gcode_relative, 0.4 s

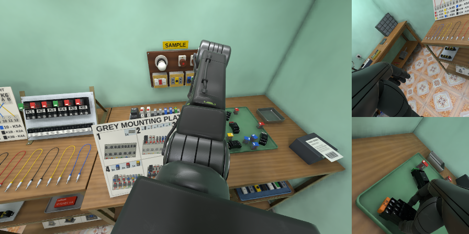R 48 -736 841, 1 0 -100, -90 -43 -1, 13, tips 11 21 104, 14 56 106, 6 36 57, -8 34 51, -17 33 47. L 507 256 1161, 0 0 -100, -100 0 0, 81, tips 13 10 103, 18 -89 104, 3 -90 105, -11 -90 102, -24 -88 86. Base. Head -75 43. Camera 73 -82 1407, 19 -71 -68, -97 -26 0

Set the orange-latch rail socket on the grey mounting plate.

T1 G91 G1 X27.4 Y15.9 Z27.9 A-0.3 B0.0 C14.2 S0.5
T1 M100 (thumb) 1.1 0.1 -0.7
T1 M100 (middle) 0.0 0.0 -1.6
T1 M100 (ring) 0.1 -0.1 -1.3
T1 M100 (little) -0.2 0.0 -1.1
